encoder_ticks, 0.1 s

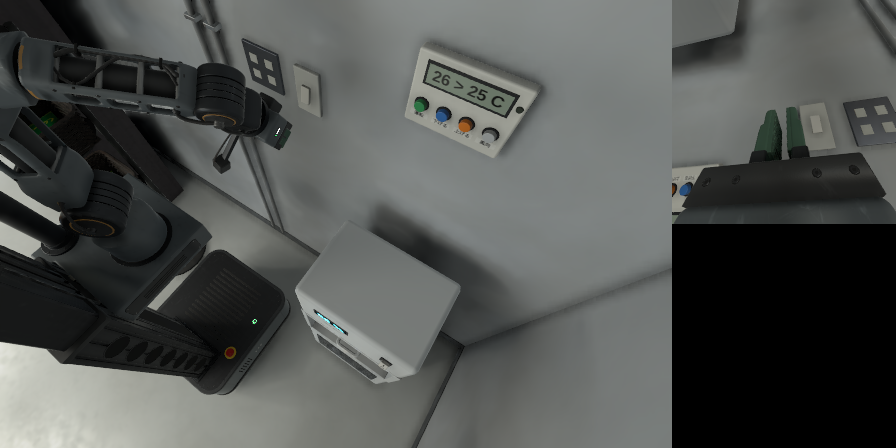R joints 50 -6 112 26 57 -62, 367 -262 1197, 49 0 -87, 0 100 -1, 10. Torso joints 539. Camera 51 -622 1701, 38 27 -89, 56 -83 -1
2622,1982,3320,2349,2698,1346,10,539

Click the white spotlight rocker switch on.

2581,2019,3336,2442,2597,1302,0,539
